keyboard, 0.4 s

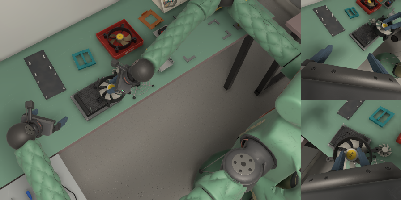R -137 1218 694, -63 77 10, 16 0 99, 38. L -357 1169 534, 18 71 68, 97 0 -26, 110. Base. Camera 2127, 2 89 46, 100 -2 0

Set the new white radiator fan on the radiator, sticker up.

R> a22 f3 s10 x38
